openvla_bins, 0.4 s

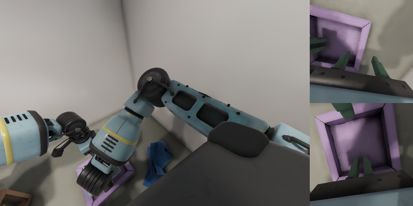R -207 332 458, -20 59 79, 73 -45 52, 13. L -298 231 503, -1 76 65, -67 -49 56, 64. Base. Camera 581, 0 -76 -65

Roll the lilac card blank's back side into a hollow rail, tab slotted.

132 96 98 110 139 116 114 95 122 84 128 127 129 168 128 128 128
